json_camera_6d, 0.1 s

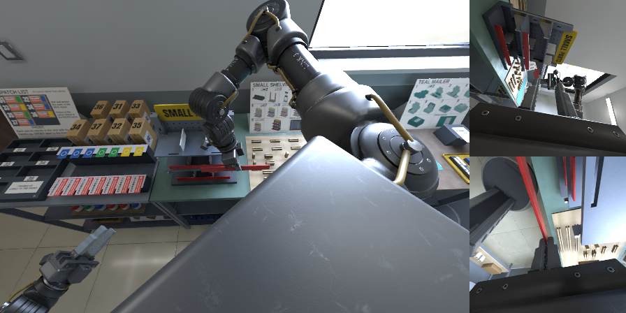R 13 40 634, 29 61 74, -3 -76 64, 3. L -378 221 477, 54 -70 48, 0 -56 -83, 30. Base. Head -41 56. Camera 794, 0 -56 -83
{"right": {"position": [0.013, 0.040, 0.634], "rotation": [-0.956, 0.208, 0.207, -0.027, -0.765, 0.644], "gripper": 0.003}, "left": {"position": [-0.378, 0.221, 0.477], "rotation": [-0.844, -0.444, 0.301, 0.001, -0.563, -0.826], "gripper": 0.030}, "base": [0.000, 0.000, 0.000], "head": [-0.714, 0.973]}

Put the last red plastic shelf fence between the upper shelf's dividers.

{"right": {"position": [-0.040, 0.019, 0.610], "rotation": [-0.958, 0.198, 0.205, -0.028, -0.782, 0.623], "gripper": 0.000}, "left": {"position": [-0.378, 0.222, 0.477], "rotation": [-0.844, -0.444, 0.301, 0.001, -0.563, -0.826], "gripper": 0.030}, "base": [0.000, 0.000, 0.000], "head": [-0.714, 0.974]}
